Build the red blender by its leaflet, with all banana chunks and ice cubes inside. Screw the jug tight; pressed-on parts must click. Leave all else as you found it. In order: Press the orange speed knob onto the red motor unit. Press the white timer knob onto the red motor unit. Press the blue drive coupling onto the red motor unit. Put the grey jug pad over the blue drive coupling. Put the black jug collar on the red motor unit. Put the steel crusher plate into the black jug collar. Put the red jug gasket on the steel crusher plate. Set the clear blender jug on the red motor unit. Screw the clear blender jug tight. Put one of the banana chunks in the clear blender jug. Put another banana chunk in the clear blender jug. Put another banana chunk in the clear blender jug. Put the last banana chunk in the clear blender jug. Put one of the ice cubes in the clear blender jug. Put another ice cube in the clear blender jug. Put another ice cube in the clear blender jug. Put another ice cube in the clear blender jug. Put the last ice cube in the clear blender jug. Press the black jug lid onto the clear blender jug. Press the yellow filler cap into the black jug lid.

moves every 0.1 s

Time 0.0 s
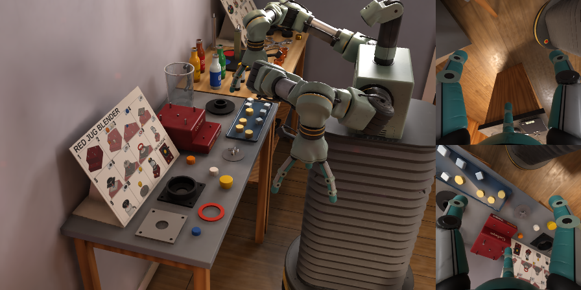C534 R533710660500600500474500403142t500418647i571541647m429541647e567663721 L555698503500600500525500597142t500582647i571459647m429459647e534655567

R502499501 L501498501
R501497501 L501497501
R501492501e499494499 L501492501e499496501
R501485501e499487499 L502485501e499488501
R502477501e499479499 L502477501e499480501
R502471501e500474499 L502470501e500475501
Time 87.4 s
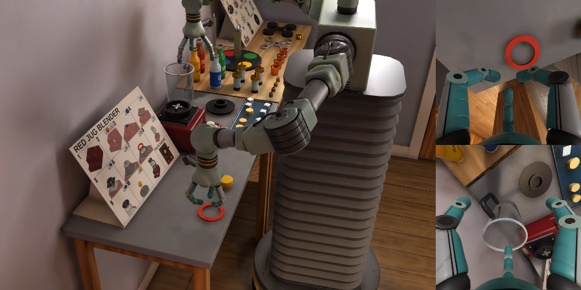C534 R476713735500600500519500402138t500423647i567539647m433539647e544647754 L492750546500600500524499597031t500523633i520488633m480488633e542660506

L501498503
hold
hold
L501500501
L501510501
L501522501
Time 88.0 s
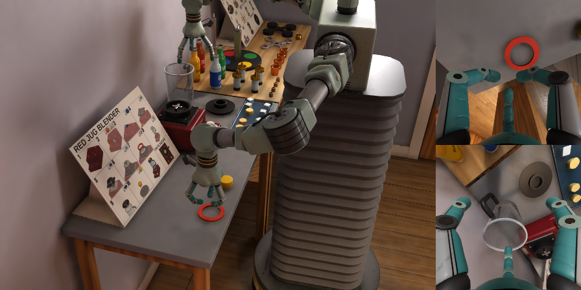C534 R476713735500600500519500402138t500423647i567539647m433539647e544647754 L492751546500600501524499597031t500523633i520488633m480488633e542661506

L500532500499500501500
L500536500
L500534500
L501530500
L501522501
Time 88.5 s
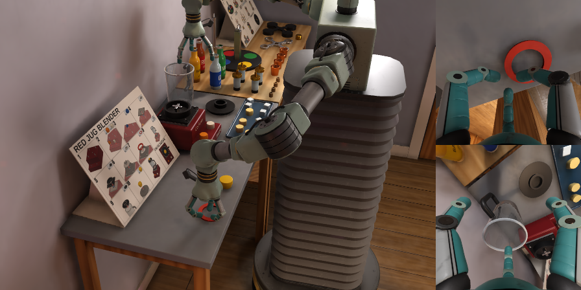C534 R476713735500600500519500402138t500423647i567539647m433539647e544647754 L492765546500600500524500597031t500523633i520488633m480488633e537666509

L502515501
L501508501e493503505
L501505500
L501502500
hold
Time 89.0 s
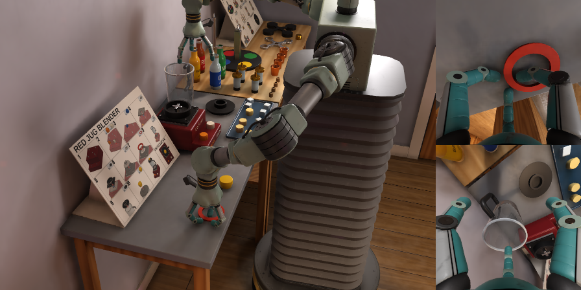C534 R476713735500600500519500402138t500423647i567539647m433539647e544647754 L492770546500600500524500597030t500523633i520488633m480488633e536668511

hold
Lt500495500i496502500m504502500
hold
Lt500495500i496503500m504503500
Lt500496500i496503500m504503500
Lt500497500i496503500m504503500
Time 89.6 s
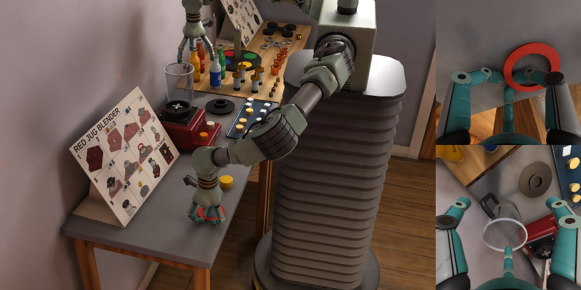C534 R476713735500600500519500402138t500423647i567539647m433539647e544647754 L492770546499600500524500597020t500517633i516491633m484491633e536668511

Lt500497500i496502500m504502500
Lt500496500i495502500m504502500
Lt500501500i495502500m501500500
Lt500500499i498501498m503501498
Lt500497497i496503496m505503496
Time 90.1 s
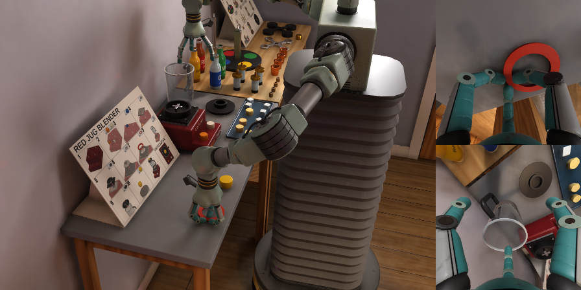C534 R476713735500600500519500402138t500423647i567539647m433539647e544647754 L492770546499600500524500597013t500516633i511493633m488493632e536668511

Lm505503496
Lt500495498i496503497
Lm504503498
Lt500496498i496504497
Lm503504498
hold
L501496501
L500484502
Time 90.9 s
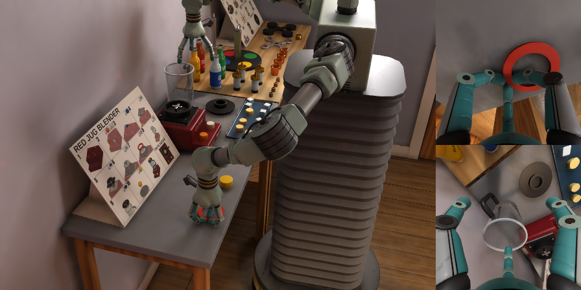C534 R476713735500600500519500402138t500423647i567539647m433539647e544647754 L492770546500600500524500597012t500515632i511493632m489493632e536668511

L500469504
L498456512i497505497
L496451521
L492453530
L490457537
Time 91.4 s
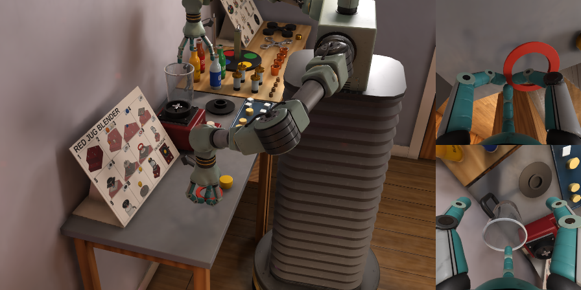C534 R476713735500600500519500402138t500423647i567539647m433539647e544647754 L490753553499600500524500597012t500516633i511493632m489493632e537663509

L488461543
L488464546
L487468548
L487471549
L487473550e463493533
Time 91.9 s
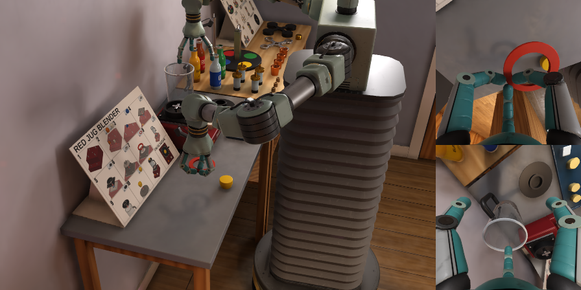C534 R476713735500600500519500402138t500423647i567539647m433539647e544647754 L484739573499600500524501597012t500516633i511493632m489493632e526661517

L487474551
L487476551
L487478552t500495497i498505497m502504498
L486480552
L486481553
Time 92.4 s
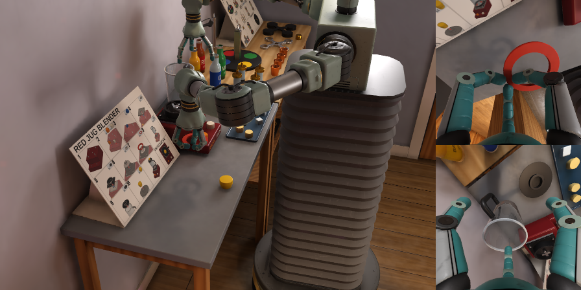C534 R476713735500600500519500402138t500423647i567539647m433539647e545647754 L478730594500600500524501597012t500516633i511493632m489493632e512657532

L485482553
L486483554
L486484554
L486486554
L486488554
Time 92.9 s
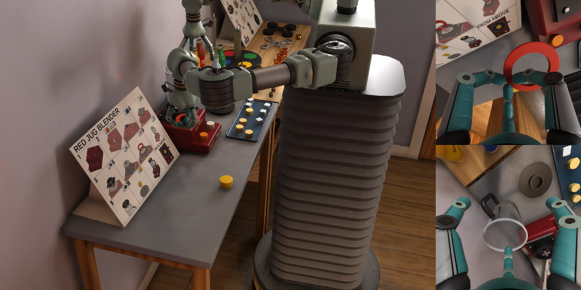C534 R476713735500600500519500402138t500423647i567539647m433539647e545647755 L471724617500600499524501597012t500516633i511493632m489493632e501655551

L485489554
L485491554
L485493555
L485496555
L485499554
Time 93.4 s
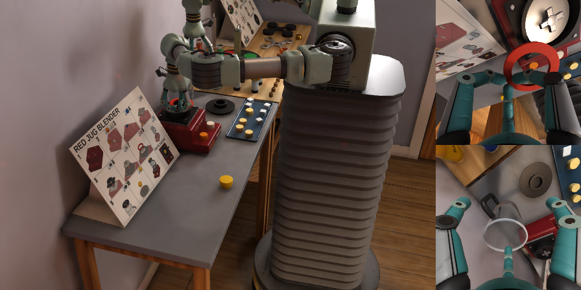C534 R476713736500600500519500402138t500423647i567539647m433539647e545647755 L464722640500600499524501597012t500516633i511493632m489493632e494654575

L486505552
L488512548
L491520536
L494524522
L498522508
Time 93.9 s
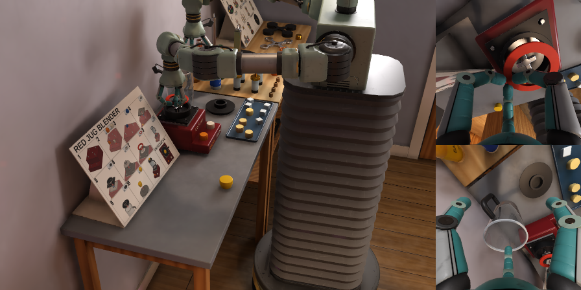C534 R476713736500600500519500402138t500423647i567539647m433539647e545647755 L459729657500600499524501597012t500516633i511493632m489493632e494658596

L500516501
L501509498
hold
hold
hold
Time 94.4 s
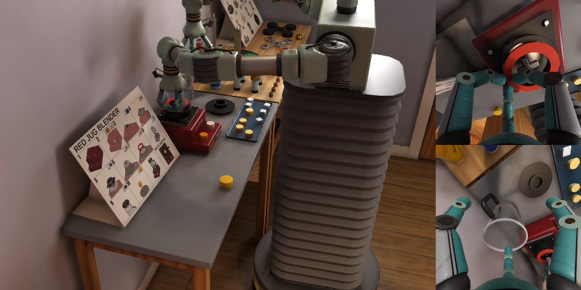C534 R476713736500600500519500402138t500423647i567539647m433539647e545647755 L459732657499600499524501597012t500516633i511493632m489493632e495661597

hold
hold
hold
L502498496
hold
hold
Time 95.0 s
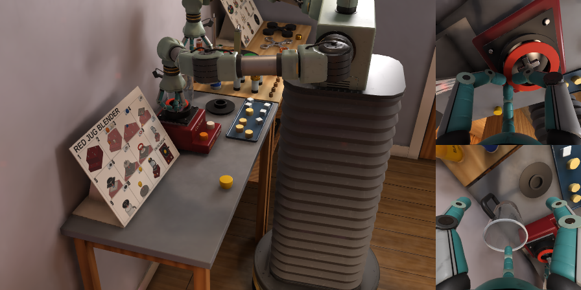C534 R476713736500600500519500402138t500423647i567539647m433539647e545647755 L459732657499600499524501597012t500516633i511493632m489493632e494661596

hold
L501499499
hold
L501500499499500500500
L502501500495500499500i499505498m501504498
L502502500493500499500
L502504501494500499500
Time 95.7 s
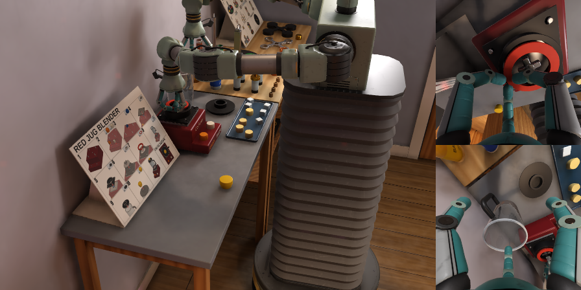C534 R476713736500600500519500402138t500423647i567539647m433539647e545647755 L459733657501600494524505597012t500516633i511493632m489493632e495660600

L502505501
L502504500
hold
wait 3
Lt500497498i499503499m501503499
Lt500499500i500501500m500501500
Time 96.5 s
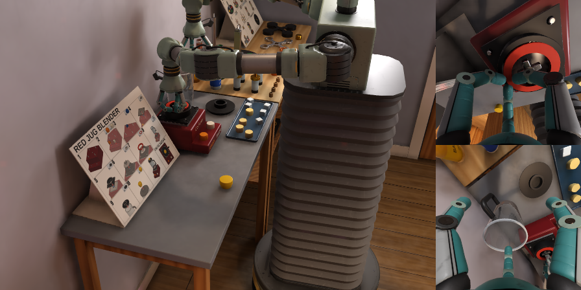C534 R476713736500600500519500402138t500423647i567539647m433539647e545647755 L459734657501600493524507597012t500516632i511493632m489493632e495661602

Lt500501500i501499500m499499500
Lt500503500i503499500m497499500
Lt500505500i504498500m496498500
hold
Lt500504501
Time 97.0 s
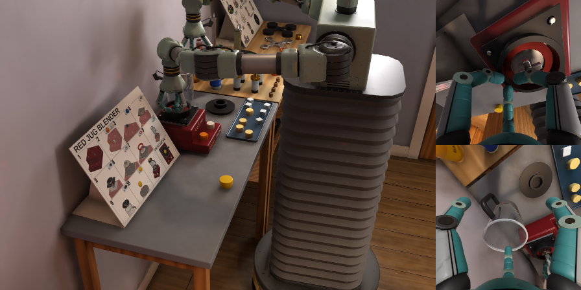C534 R476713736500600500519500402138t500423647i567539647m433539647e545647755 L459735657501600493524507597019t500518631i515491632m486491632e495661602

Lt500504502
hold
Lt500504502
hold
Lt500504503
hold
Lt500504503
R501495498500499500500 L502494499
R498486497500495500500 L502481499t500504503
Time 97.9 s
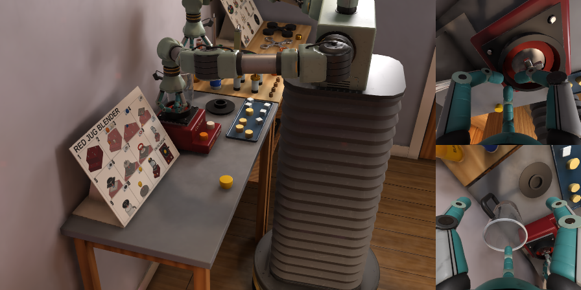C534 R476712735500600500520500402138t500423647i567539647m433539647e545647755 L459734657501600493524507597021t500520632i515491633m485491632e495661602

R494479493500488500500 L506469494t500504503
R486481486500476500500 L515463479t500500501i501499500m499499500
R480488480500466500500 L526469463501500500500t500497499
R476495475501459500500 L534480450t500496498
R475499474501458501500 L538490445502499500500i501500500m499500500e501498434
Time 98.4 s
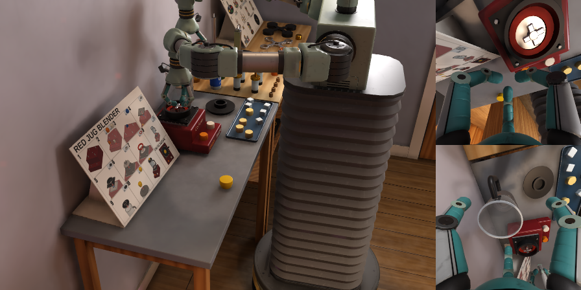C534 R469707729501600500557499418138t500423647i567539647m433539647e539643747 L468722646500600494524506597023t500520633i516490633m484490632e494652587

R477503477500461501500 L540499444502499500500e505504435
R481507482500467501500 L540503445e509508437
R486510487500475500500 L540507446502500499500
R492512491500483501500 L540509447
R497511496 L540512447
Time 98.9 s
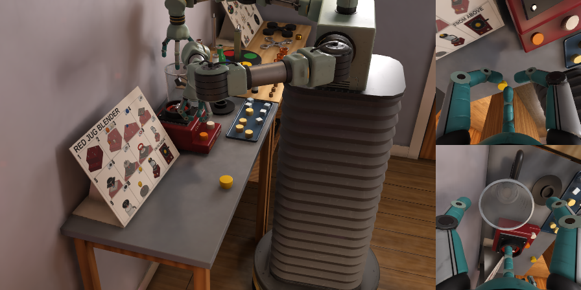C534 R461711723500600500585500448138t500423647i567539647m433539647e531645736 L484725623500600497523503597023t500519633i517490633m484490632e498655559

R500509499 L539514447501500500500
L539517448
L538520449502500500500
L537524450
L535529453502500499500
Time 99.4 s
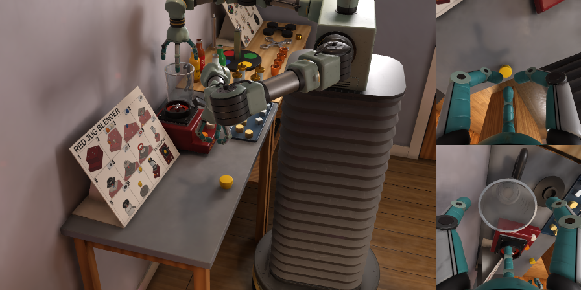C534 R461713723500600500586500449138t500423647i567539647m433539647e531646736 L499733601500600499523501597023t500519633i517490633m484490632e509659536

L530533460
R502499500 L524535469
L515532481
L508525491
L504515497
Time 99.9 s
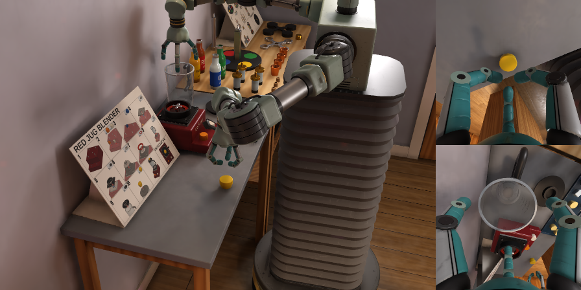C534 R461713722500600500586500449138t500423647i567539647m433539647e531647736 L507747590500600500523500597023t500519633i517490633m484490632e519666525

L502506500
hold
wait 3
L501498501
R503499501 L500498502
hold
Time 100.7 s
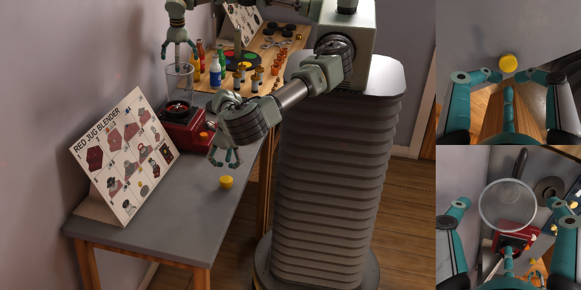C534 R461713722500600500586500449138t500423647i567539647m433539647e531647736 L507748591500600500523500597023t500519633i517490633m484490632e519667525

L501498502
hold
hold
hold
Lt500501501i501499501m499500501
Lt500510508i509495508m491495508
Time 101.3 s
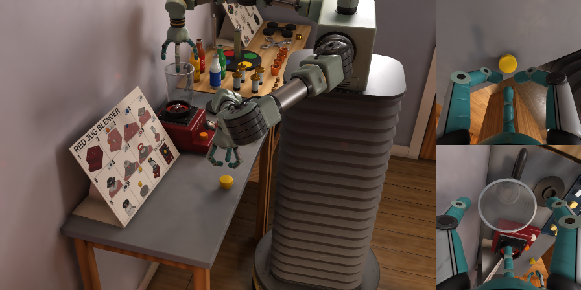C534 R461713723500600500586500449138t500423647i567539647m433539647e531646736 L507748591500600500523500597024t500520633i517490633m483490633e519667525

Lt500527515i527484516m473484516
Lt500550514i544475514m456474514
Lt500546506i543475505m456475506
Lt500534499i529483498
Lt500517497i514492497m486492497
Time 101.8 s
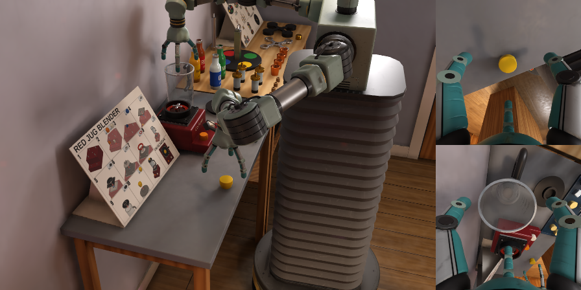C534 R461713723500600500586500449138t500423647i567539647m433539647e531647736 L507748591500600500523500597140t500577648i567461647m432461648e519667525

hold
hold
R502509503 Lt500492500i495503500m504503500
R501520505 Lt500487500i490506500m510506500
R501531506500500499500 Lt500488500i490506500m510506500
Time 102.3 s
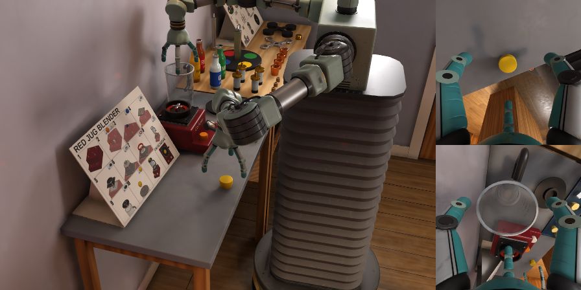C534 R461717723500600500586500449138t500423647i567539647m433539647e531648736 L507748591500600500523500597129t500572647i563464647m437464647e519667525

R501533504 L501499501t500492499i491505499m509505499
R501530502 Lt500494499i491505499m509505499
R502523501 Li490506500m509505500
R502513501 Lt500495500i489506500m510506500
Lt500493500i489506500m511506500
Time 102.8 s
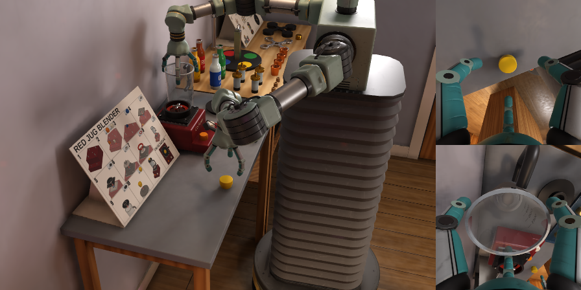C534 R461728724501600500586499449138t500423647i567539647m433539647e530656734 L507748591500600500523500597101t500563646i548472647m451472647e518667525

Lt500492500i490506500m510506500
Rt500505500i497498500m503498500 Lt500491500i490506500m510506500
Ri496497500m504497500 Lt500492500i491505500m510505500
Rt500505500i496498500m504498500 Lt500492500i496503500m504502500
Ri496498500m504498500 Lt500492500i496502500m504502500
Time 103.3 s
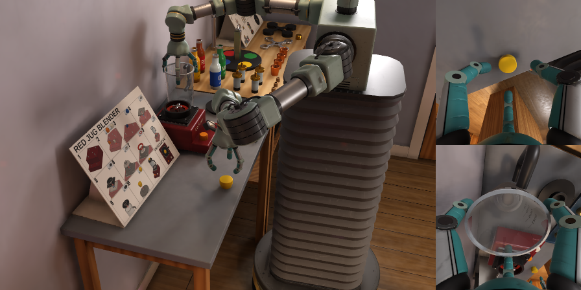C534 R461728724501600500586499449127t500429647i562536647m438536647e530656734 L507748591500600500523500597074t500549646i537479647m463479647e518667525

Ri496498500m504498500 Lt500497500i499501500m501501500
Rt500502500i496498500m504498500 Lt500493499i488507497m512507497
Rt500502500i496498500m504498500 Lt500497500i499501500m501501500
Rt500503500i496498500m504498500 Lt500495500
Rt500503500i501500500m504498500 Lt500496500i499500500m501501500
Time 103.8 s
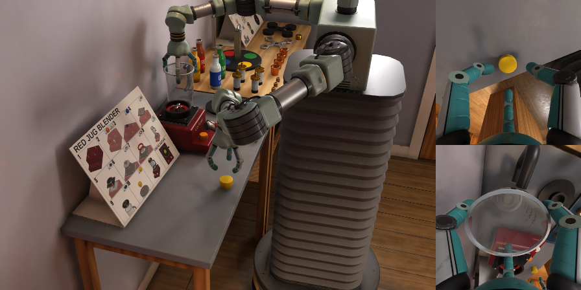C534 R461728724501600500586499449118t500432647i558534647m443533647e530656734 L507748591500600500523500597063t500542646i533481646m467481646e518667525

Rt500500499i500499500m500499500 Lt500497500i502498500m498499500
Rt500512501i483490501m516490501
Rt500525501i464480498m533481498
Rt500536498i453473491m546474491 Li502499501
hold
Ri454474491
Rm545474491
Rt500533498
hold
R503496500
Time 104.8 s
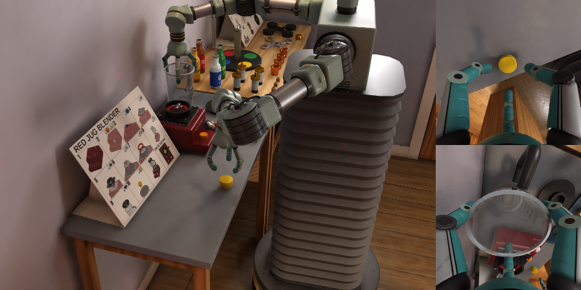C534 R461728724501600500586499449113t500436647i556533647m445533647e530656734 L507748591500600500523500597064t500540646i535480647m466480646e518667525

R502484499
R502470498
R502455492
R503448485
R503448476
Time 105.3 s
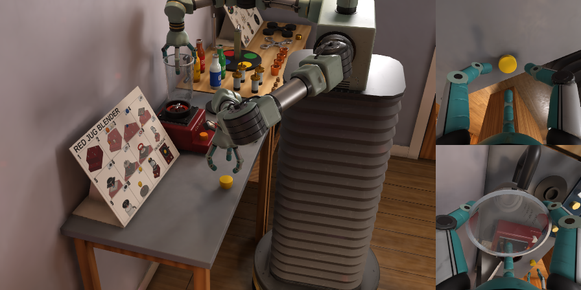C534 R461715721500600500586500449113t500436647i556533647m445533647e530649735 L507748591500600500523500597064t500540646i535480647m466480646e519667525

R503450470
R503455464
R503459462500497500500i453473491m546475491
R503466465500485500500
R503474471500471500500
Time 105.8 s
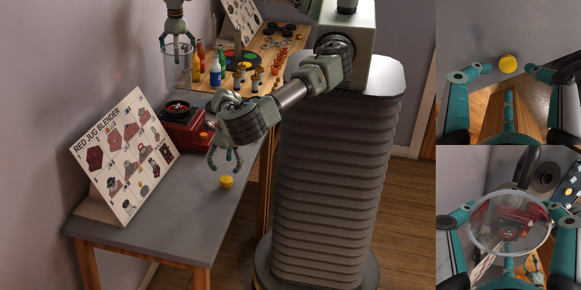C534 R461698707500600500590500456113t500436647i556533647m445533647e529637729 L507748591500600500523500597064t500540646i535480647m466480646e519667525

R503479476500459500500
R503482479500454500500i454474491
R503483480500453500500
R503484480500453500500
R503485480500453500500
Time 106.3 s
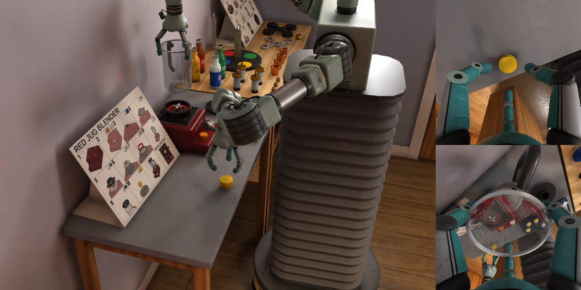C534 R461691697500600500598500521113t500436647i556533647m445533647e528632724 L507748591500600500523500597064t500540646i535480647m466480646e518667525

R503485480500452500500
R503486479500452500500
R502486479500452501500
R503488479500453501500
R503488480500453501500
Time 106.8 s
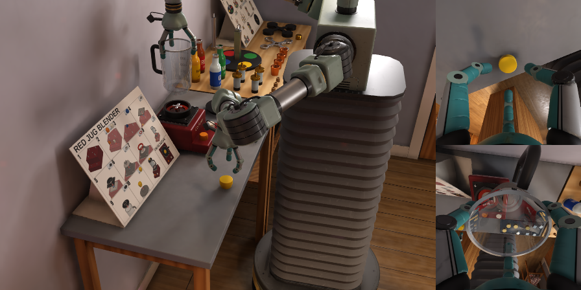C534 R461687688500600500561500579113t500436647i556533647m445533647e527628717 L507748591500600500523500597064t500540646i535480647m466480646e518667525

R503488480500453500500
R503489480500452500500
R503490480500452500500
R503491480500452500500
R502491480500453500500
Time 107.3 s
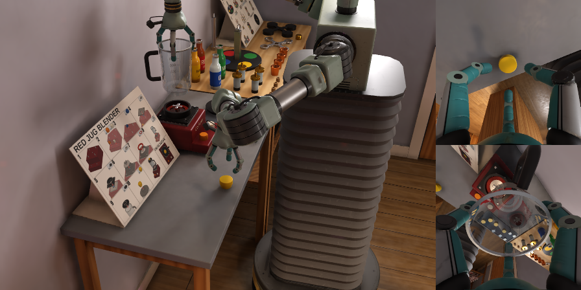C534 R461683679500600500496500600113t500436647i556533647m445533647e526625711 L507748591500600500523500597064t500540646i535480647m466480646e518667525

R503493479500453500500i453475491m547476491
R503494480499453501500
R503496480499452500500
R503499480499453500500
R503504481500455500500
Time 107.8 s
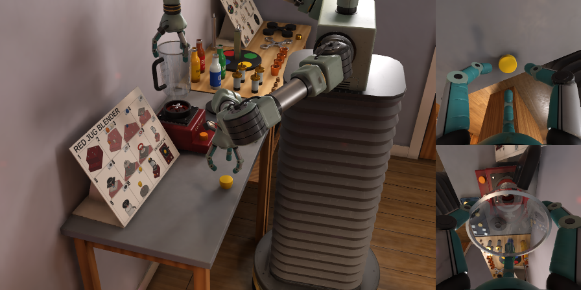C534 R462682670501600500433500574113t500436647i556534647m445533647e525624704 L507748591500600500523500597064t500540646i535480647m466480646e518667525

R503512485500465501500
R503518491500476501500
R503518496
R503513499499495500500
R502506501
